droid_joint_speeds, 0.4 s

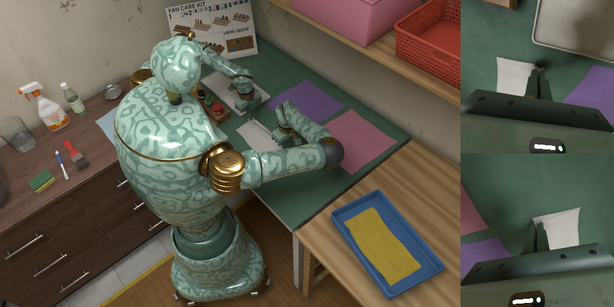R joints 86 24 -103 101 -129 83 -34, 436 -59 33, 0 7 -100, -100 0 0, 2. L joints 87 42 -106 109 -127 78 -42, 434 166 33, 0 -9 -100, 100 0 0, 3. Torso joints 301. Base. Camera -166 -788 1237, 27 56 -79, 80 -59 -14

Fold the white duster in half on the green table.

[-0.04, -0.03, -0.01, -0.10, 0.01, -0.04, -0.05, 0.98, -0.04, -0.04, 0.00, -0.11, 0.02, -0.04, -0.04, 0.96, 0.000, 0.000, 0.000, 0.000]
